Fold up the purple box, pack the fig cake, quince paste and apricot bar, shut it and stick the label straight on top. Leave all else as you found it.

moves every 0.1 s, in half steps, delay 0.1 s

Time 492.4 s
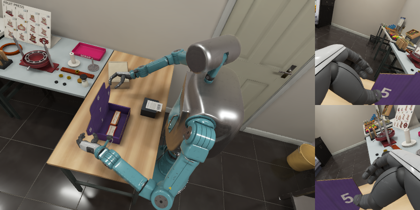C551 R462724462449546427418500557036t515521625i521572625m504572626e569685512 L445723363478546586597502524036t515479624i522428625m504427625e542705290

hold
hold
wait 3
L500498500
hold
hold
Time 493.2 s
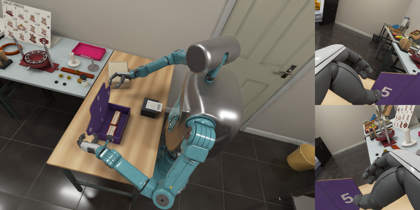C551 R462724462449546427418500557036t515521625i521572625m504572626e569685512 L445724363476546586596500527036t515479624i522428625m504427625e543707292

hold
R496502496t500506500i500495500m500495500 L497502506t500495500i499505500m500505500
R493506489 L497506512
R488510483t500506500i500495500m500494500e485510490 L494512519i500505500m500505500
R484514476t500506500i500495500m500494500e481514486 L491514525500502500500t500496500i500505500m500506500
R484514478500502500500t500505500i500495500m500494500e484516482 L491514527i500505500m500505500
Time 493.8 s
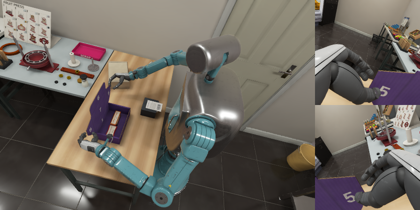C551 R460726459449546427418500557024t515528625i521567625m504566626e568686510 L444726366477546586596500526026t515474624i521433625m504433626e543708295

R488512481t500505500i500495500m500494500e488514485 L493510525t500497500i500505500m500506500
R493508489t500505500i500495500m500494500 L496508518t500496500i500505500m500506500
R497504494t500505500i500495500m500494500 L497506510i500505500m500506500
Rt500506500i500494500m500494500 Lt500496500i500506500m500506500
Rt500506500i500494500m500494500 Lt499496500i500506500m500506499
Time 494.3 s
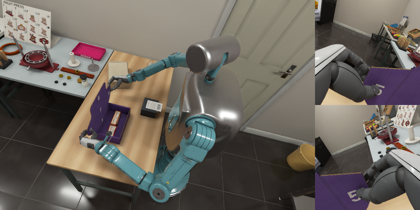C551 R458728456449546427418500558008t515535625i521559626m504557626e565689507 L443728370477546586597500526013t516469624i521441626m504442626e541710299

Ri500494500m500499500 Lt499496500i500506500m500506499
Rt500500499i500494500m500499499 Lt500496500i500506499m500505499
Rt500509497i499497498m500495497 Lt500495500m500501500
Rt501514495i499494496m500493497 Lt500497499m500501499
Rt502519493i499492495m500492496 Lt501491497i499505498m500503498
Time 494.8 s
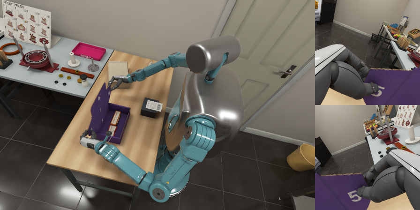C551 R458728456449546427418500558001t515538625i521552625m504555626e565689507 L443728370477546586597500526002t515465625i521449625m504446626e541710299

Rm500493497 Lt501486495i499509496m500506497
Rt502517494m501492497
Lt502486495i499509496m501507497
hold
Le493490487
Le481474468
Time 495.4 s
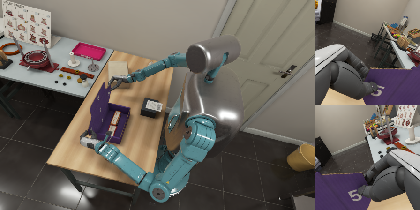C551 R458728455449546427418500557000t515540624i521552625m505555626e565689507 L443728370477546586597500526000t515463624i520450624m504448625e541710299

R500500502 Le472464459
Le472460461
Le472462465
Le473462471
Le474464475
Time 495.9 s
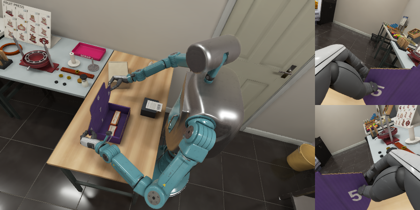C551 R458728456449546427418500557000t515540624i521553625m505555626e565689507 L443728371477546586597500526000t515463624i520450624m505448625e534702291

Le474464479
Le476466481
R502500500 L500500498e480470484
R508500497500506500500 L510500497500494500500e499492490
R519502492500514500500 L522500498500486500500
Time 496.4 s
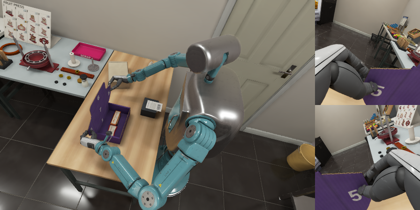C551 R458728456449546427418500557000t515540624i521553625m505555626e565689507 L443728371477545586597500526000t515463624i520450624m505448625e528693286

R532502485500524500500 L536500500500474500500
R539502478498532500500t502516494i499493497m500491495 L546500505500466500500
R541502470498536500500 L551502511500462500500
R540504462498538500500 L550504521500460500500e557562554
R537506454498538500500 L549506531502460500500
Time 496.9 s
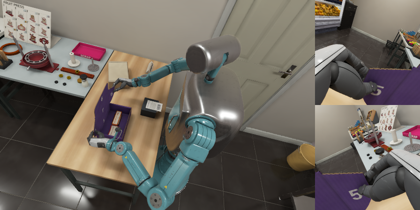C551 R465728453434546441433500574000t515541624i521553625m505556626e572698502 L451728370458546578588500548000t514462623i520450625m505447625e540704289

R532510445498540500500e506562420 L548510539502460500500
R526514440500540500500e496560407 L545514547500462500500t501488496i500510496
R521514438500536500500 L541514553500464500500
R514510447500528500500m500494497 L531512546500470498500
R508508459498520500500 L520510536500480498500i500509496m500503498
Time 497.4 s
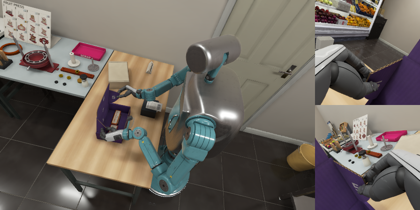C551 R472730442417545467463499593000t516540624i521554625m505553625e574713482 L462730378433545558566501575000t516463624i520449625m505450624e553718311

R503506474498510500500 L509506525500492500500
hold
L501504510500502498500
Rt499516494 Lt498486495m500502499
hold
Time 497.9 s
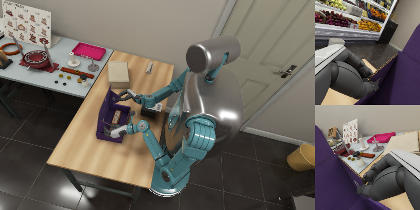C551 R474731438414545476473499596000t517540624i521555625m504553625e574717473 L464730381427545551557501582000t517463624i521448625m505450624e555720319

R501504490500498498500t498515494i500491497 L503504512500500500500
R505508488500502498500t498514495i500492497m500495498 L506508515500496500500t498488496i499509497m500501500
R511516487498504498500t498513495 L514516516500490498500
R520528486498506500500t497513495m500496498 L523528512500488498500t497489496e513506526
R527540491i499492498 L527542507e517504508
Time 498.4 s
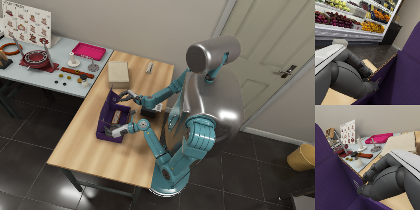C551 R475732437413545479477499597000t517540625i521555625m504553625e574717471 L466731382424545547552501585000t516463624i521447626m504449624e557721323

R529550495500496498500 L526552499500504498500t498490496e520500484
R524550499500492498500t498512496 L521554492502514500500t499491497e516496461
R516544502498490498500 L513550491504524504500e508492443
R510532501498490498500t500511496 L509542493505526507500e502490444
R504520498 L504530496507522507500
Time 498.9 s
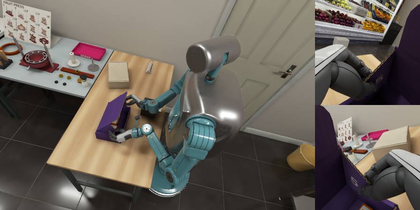C551 R481743437413545479476499597000t514540624i521556626m504554625e580718472 L472742380425542550556501583000t515463624i521447626m504449625e561721317

R500512496500494500500 L504522500506514505500
hold
hold
L502508502
hold
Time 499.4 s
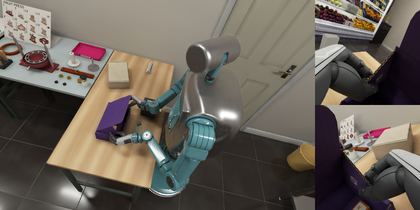C551 R482745437414545476473499596000t513540624i521556626m504554625e581718473 L472745380427537557562501578003t515465624i521446626m504448625e561719313

Lt500485495i499515494
L502510502t502473489i498522489m500507496
L502512502t504463482i497529484m500511494
L502516502
L502520502i496529484
Rt502513496m501496499 L502522502
L502524502
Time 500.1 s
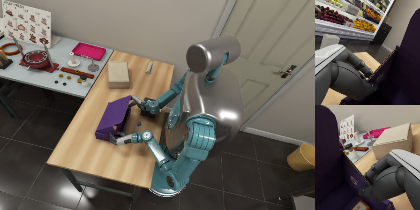C551 R483745437414545476473499596001t513539624i521556626m504554625e581718473 L472746379426536557561502579000t516463623i522447626m502449624e561720313

Lt505464481i496527485m503511494
hold
Rt503513496i500491496 L502520504
Lt500465481i496526486m498513493
hold
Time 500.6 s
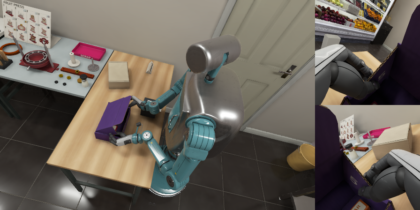C551 R482746437414545476473499596001t514539624i521556626m505554626e581718473 L472747379426537556561502579000t520463623i522448626m508448625e562720313

Rt501507498i499496499m500498499
Rt499500500i499500500m499500500 L504520504
Rt499499500i500501500m500501500 L506524505
R498500500t500498500i500501500m500502500 L506526505
R502500498t500498500i500502500m501503500 L506528505
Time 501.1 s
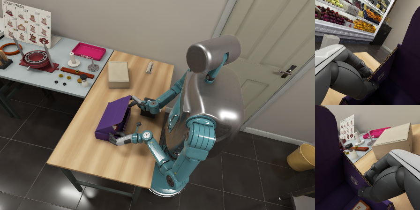C551 R483745437414545476473499596004t513537625i521558626m504555626e581718473 L472746380426536556561502579000t519462623i522447626m504448624e561720314

R512500497t500498500i500502500m500503500
R526498497t501492499i500508499m500510499 L506528505
R539498496500498500500t502486499i500514499m500513499e524496517
R548496503500496500500t502480498i500519498m500516499
R555494510500494500500t501482499i500517500m500516500
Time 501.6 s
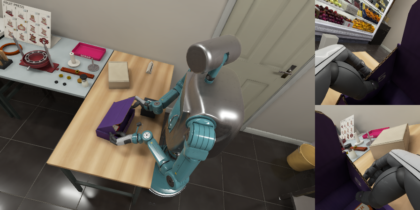C551 R489744436414545475471499596027t515526624i521569625m504567625e585717475 L472746380426535558562502578000t518462623i522448626m504449624e561720314

R547490527500490498500t500488500m500513500
R531484550502482496500
R508472557505474492500t500498501e510444596
R487460547509470489500e486438591
R470452533512470485500e470440577
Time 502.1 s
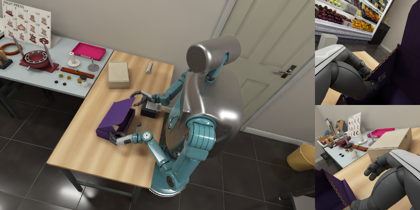C551 R498740446421549463457499590057t515510624i521583625m504582625e593709491 L472746380427535558563502578000t518462623i522448626m504449624e561720313

R463450524514470483500e461440566
R462448520516468482500
R464448518516468482500
R464448514516468482500
R463448508514468481500
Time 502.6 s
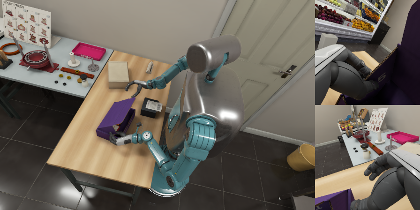C551 R490727451442566451433496574057t515511624i521583625m504583625e583693509 L472746380427535558563502578000t518462623i522448626m504450624e561719313

R465446492514468481500
R467446470514468481500
R471446453516470482500
R470446445516470482500
R470448439516468482500e410478476
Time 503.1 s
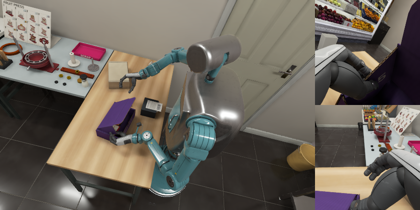C551 R483713445468580449415500553057t515511624i521583625m504583625e568682513 L472746380427535558563502578000t518462623i522448626m504450624e561719313

R471454435514468481500e407474468
R474466425514468481500
R479484411514468481500
R480500399514472483500
R483514392514474485500
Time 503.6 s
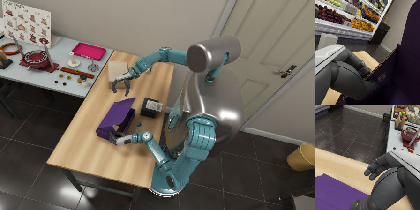C551 R478704425497589455404510527057t515511624i521583625m504583625e544678502 L472746380427535558563502578000t518462623i522449625m504450624e561719313

R487526396509480489500
R494536409505490494500e455512431
R505538432502496500500
R518538460
R526540481501500508500
